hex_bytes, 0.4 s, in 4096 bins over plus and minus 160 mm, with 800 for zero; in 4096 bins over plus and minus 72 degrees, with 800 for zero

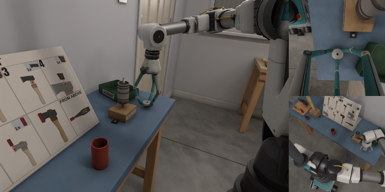R 44 367 712, 0 100 0, -60 0 80, 36, tips 0 -22 199, 22 13 200, -22 13 199. Camera 392, 3 43 90, 100 -8 0

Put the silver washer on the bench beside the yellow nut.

8007FF800800800800C5F80076F82A8D287C83773B86D833
